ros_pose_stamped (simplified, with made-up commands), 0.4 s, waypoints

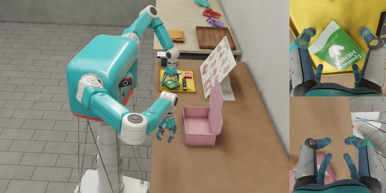R 375 -176 150, 1 0 -100, -69 72 -1, 44, tips 0 -29 124, 29 0 123, 0 29 123, -29 0 124. L 249 519 22, 1 -1 -100, 63 78 0, 117, tips 0 66 123, 65 0 123, 0 -65 123, -65 0 123. Base. Camera 585 -1329 1174, -22 80 -56, 96 28 2
right_pose: {position: {x: 0.3749, y: -0.1765, z: 0.1503}, orientation: {x: -0.373, y: 0.928, z: -0.003, w: 0.003}}
right_gripper: {position: 0.0440}
right_thumb: {thumb_x: 0.0000, thumb_y: -0.0285, thumb_z: 0.1235}
right_index: {index_x: 0.0288, index_y: 0.0000, index_z: 0.1233}
right_middle: {middle_x: 0.0000, middle_y: 0.0289, middle_z: 0.1233}
right_ring: {ring_x: -0.0286, ring_y: 0.0000, ring_z: 0.1236}
left_pose: {position: {x: 0.2491, y: 0.5186, z: 0.0221}, orientation: {x: 0.334, y: 0.943, z: -0.002, w: 0.005}}
left_gripper: {position: 0.1173}
left_thumb: {thumb_x: 0.0000, thumb_y: 0.0655, thumb_z: 0.1230}
left_index: {index_x: 0.0653, index_y: 0.0000, index_z: 0.1232}
left_middle: {middle_x: 0.0000, middle_y: -0.0651, middle_z: 0.1232}
left_ring: {ring_x: -0.0650, ring_y: 0.0000, ring_z: 0.1231}
base: {forward: 0.0000, left: 0.0000, turn_left: 0.000}

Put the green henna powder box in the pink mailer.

right_pose: {position: {x: 0.3746, y: -0.1771, z: 0.1503}, orientation: {x: -0.372, y: 0.928, z: -0.003, w: 0.005}}
right_index: {index_x: 0.0296, index_y: 0.0000, index_z: 0.1234}
right_middle: {middle_x: 0.0000, middle_y: 0.0295, middle_z: 0.1233}
right_ring: {ring_x: -0.0285, ring_y: 0.0000, ring_z: 0.1236}
left_pose: {position: {x: 0.2497, y: 0.5178, z: 0.0107}, orientation: {x: 0.334, y: 0.943, z: -0.002, w: 0.005}}
left_gripper: {position: 0.1180}
left_thumb: {thumb_x: 0.0000, thumb_y: 0.0667, thumb_z: 0.1227}
left_index: {index_x: 0.0660, index_y: 0.0000, index_z: 0.1232}
left_middle: {middle_x: 0.0000, middle_y: -0.0659, middle_z: 0.1232}
left_ring: {ring_x: -0.0660, ring_y: 0.0000, ring_z: 0.1231}
base: {forward: -0.0007, left: 0.0000, turn_left: 0.000}
